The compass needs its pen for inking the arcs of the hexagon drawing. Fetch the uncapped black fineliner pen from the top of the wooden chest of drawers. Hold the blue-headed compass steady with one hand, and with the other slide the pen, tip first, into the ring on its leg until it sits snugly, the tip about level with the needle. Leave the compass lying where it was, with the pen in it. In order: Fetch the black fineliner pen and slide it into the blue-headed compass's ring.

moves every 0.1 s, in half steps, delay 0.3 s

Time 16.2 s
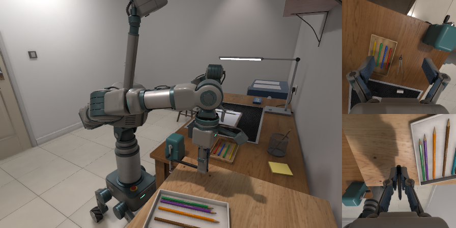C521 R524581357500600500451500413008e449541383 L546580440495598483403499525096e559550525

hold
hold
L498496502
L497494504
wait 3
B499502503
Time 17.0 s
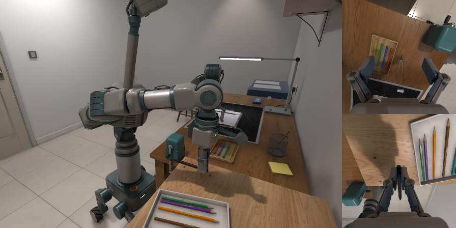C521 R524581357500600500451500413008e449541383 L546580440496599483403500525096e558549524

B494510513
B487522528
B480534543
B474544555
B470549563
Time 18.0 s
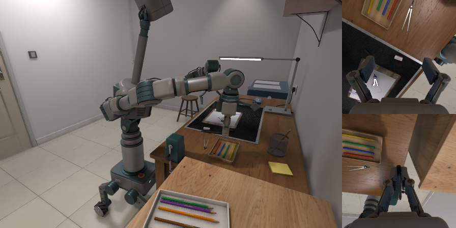C521 R562580425499600499476499403008e483541428 L561580510500598482400499498096e550550594

B494510516
B506506512
B521512521
B533521535
B539528543
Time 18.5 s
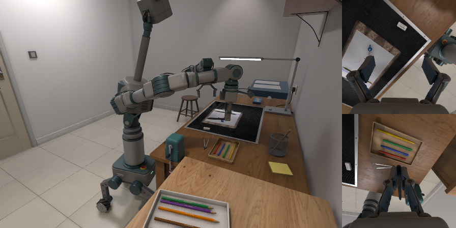C521 R572581450500600500486500401008e492542445 L561579535502598483401500488096e543549616

B538528543
B529522533
B516511518
R486494487502500498500
hold
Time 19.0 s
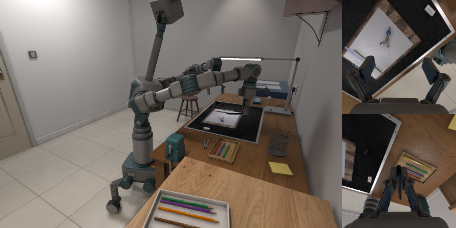C521 R607581480499600499501499400008e528541464 L585580562504598483403499474096e553550641

hold
hold
hold
hold
L496496507
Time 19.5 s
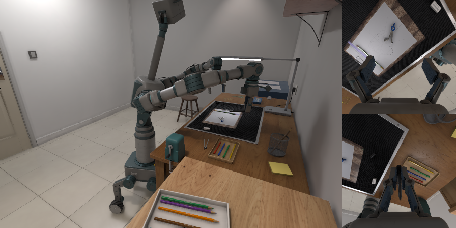C521 R607581477500600501501501400008e529542463 L584579560505599484404500473096e554549640

hold
hold
R496502509500508500500 L502504502500500500464
R498508522500518500500 L505510505
R501518545500532500500 L513522509
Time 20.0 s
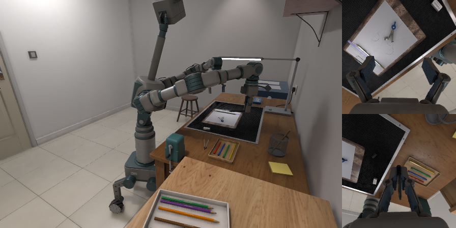C521 R607581480500600500501500400008e529541465 L585579562504598483404500473096e554549642

R504526564500546500500 L520534512
R504528572498554498500 L522542514
R502528572498556498500 L520542512
R500530571500556498500 L517542507
R501534569502554500500 L517542505
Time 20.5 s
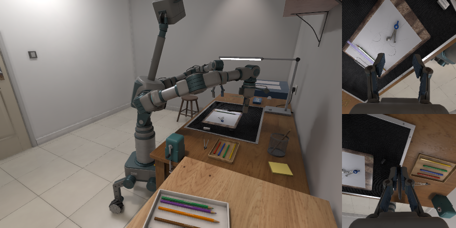C521 R609587492500600500469500405008e532542469 L589587564504599483404499473060e554554643

R501538565500554500500 L516544503
R502542562500556498500 L512546500e507520495
R499548557500556498500 L511546498
R496554552500554500500 L509544496
R495558546500548500500 L507544493
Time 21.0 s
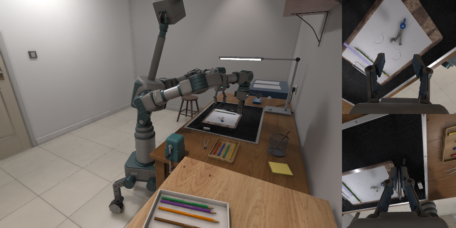C521 R610597511500600500426500433008e536545478 L594600565504599483404499473060e556560644

R494562540500542498500e515524527 L506544491
R494560529500532498500 L502542490
R492552519500520498500 L502534490
R494538511 L500524492
R495522505 L499512494
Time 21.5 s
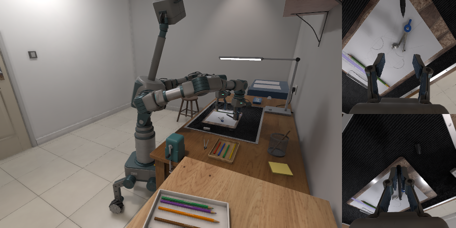C521 R610614523500600500405500469008e539550484 L596613564504598483404500473060e557566644

R496506501
L496498499
hold
hold
R497498504 L498504500500500500490
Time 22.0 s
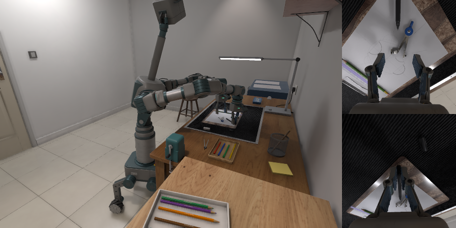C521 R610620525500600500404500472008e540552485 L596617563504598483404500473060e558568643

R496500509500502500500 L498512500
R494506521 L498524500500498498500
R493508527 L498530500
R491510527 L498530500
R491510523502502500500 L498524500e503510494
R493508515 L498514500
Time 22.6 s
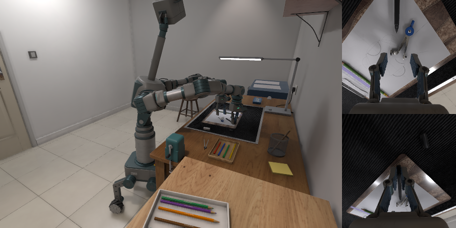C521 R609621528500600500404500473008e541553487 L597621563505598483404500472050e558571643

R495504507 L498506498
hold
hold
hold
L498496500
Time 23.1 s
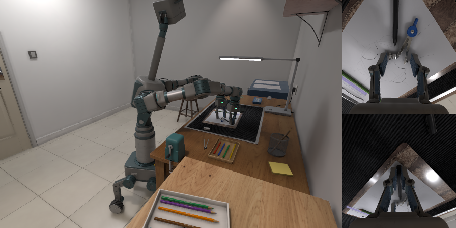C521 R608624533500600500403500474008e542554489 L597626563505598483404500472050e558572644

L498492502
hold
R496496499 L498492500
hold
L498496500500500500478
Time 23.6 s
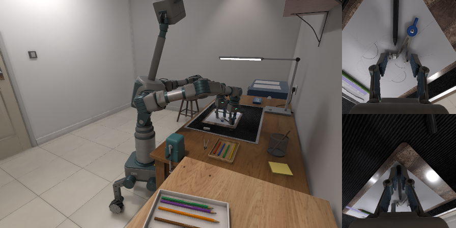C521 R608624533500600500403500474008e542554489 L597626564505598483404500472050e558572644

hold
hold
hold
hold
hold
